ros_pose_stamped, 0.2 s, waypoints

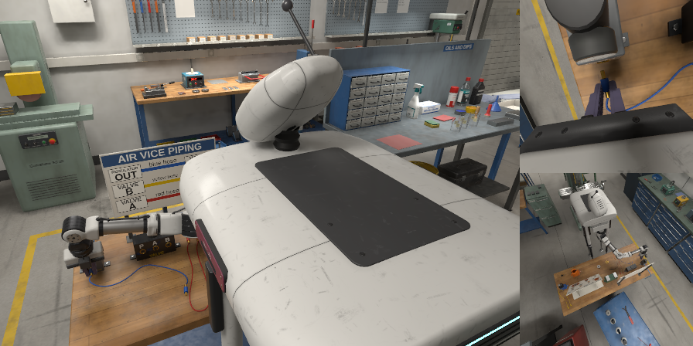R 673 475 49, 24 0 -97, 0 -100 0, 12. Base. Camera -370 303 880, 81 -37 -46, -41 -91 0
pose: {position: {x: 0.6726, y: 0.4751, z: 0.0493}, orientation: {x: -0.992, y: -0.002, z: -0.123, w: 0.001}}
gripper: {position: 0.0125}
base: {forward: 0.0000, left: 0.0000, turn_left: 0.000}

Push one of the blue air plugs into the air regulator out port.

pose: {position: {x: 0.6809, y: 0.4711, z: 0.0483}, orientation: {x: -0.992, y: -0.002, z: -0.124, w: -0.002}}
gripper: {position: 0.0000}
base: {forward: -0.0002, left: 0.0000, turn_left: 0.000}
